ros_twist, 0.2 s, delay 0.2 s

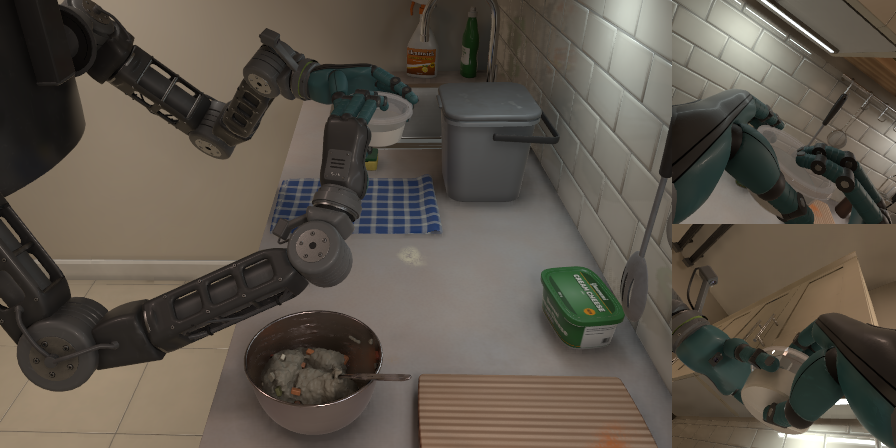R 589 -76 310, 42 91 5, -9 -1 100, 42, tips 15 15 125, 20 74 125, 3 71 125, -13 69 121. L 603 -63 317, 40 -86 -32, -92 -35 -20, 91, tips 15 9 124, 21 -102 125, 3 -91 126, -12 -90 122. Camera 597 -909 623, -6 86 -50, 100 5 -3

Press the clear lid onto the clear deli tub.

right_twist: {linear: {x: 0.000, y: 0.000, z: 0.000}, angular: {x: 0.00, y: 0.00, z: 0.00}}
right_gripper: {position: 0.028}
right_thumb: {thumb_x: 0.000, thumb_y: 0.000, thumb_z: 0.000}
right_index: {index_x: 0.000, index_y: 0.000, index_z: 0.000}
right_middle: {middle_x: 0.000, middle_y: 0.000, middle_z: 0.000}
right_ring: {ring_x: 0.000, ring_y: 0.000, ring_z: 0.000}
left_twist: {linear: {x: 0.000, y: 0.000, z: 0.000}, angular: {x: 0.00, y: 0.00, z: 0.00}}
left_gripper: {position: 0.075}
left_thumb: {thumb_x: 0.005, thumb_y: -0.002, thumb_z: 0.000}
left_index: {index_x: 0.000, index_y: 0.000, index_z: 0.000}
left_middle: {middle_x: 0.000, middle_y: 0.000, middle_z: 0.000}
left_ring: {ring_x: 0.000, ring_y: 0.000, ring_z: 0.000}
